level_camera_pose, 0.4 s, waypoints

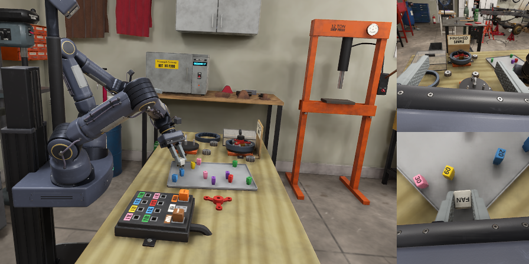R -53 436 1211, 46 80 -39, -65 0 -76, 27. L -208 207 1551, 97 7 -25, -25 6 -97, 110. Base. Camera 472, 1 25 97, 100 -5 0
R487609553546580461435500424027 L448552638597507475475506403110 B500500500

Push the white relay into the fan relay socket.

R487602551546580462436500423001
